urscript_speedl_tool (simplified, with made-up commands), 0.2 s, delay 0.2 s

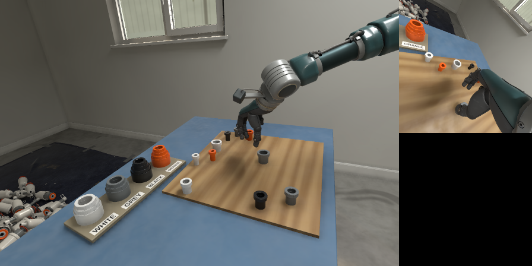R 130 307 634, 0 100 1, -36 -1 93, 48, tips 15 16 124, 24 78 126, 6 78 125, -10 40 66, -21 40 59. Base. Camera 406, -3 40 92, 100 9 0

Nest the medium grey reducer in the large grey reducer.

speedl(in_tool([-0.038, -0.009, 0.043, 0.01, 0.04, -0.04]), a=5)
rq_move(130)
set_thumb([0.000, 0.000, 0.000])
set_index([0.000, 0.000, 0.000])
set_middle([0.000, 0.000, 0.000])
set_ring([0.000, 0.000, 0.000])
set_little([0.000, 0.000, 0.000])
set_base([0.000, 0.000, 0.00])
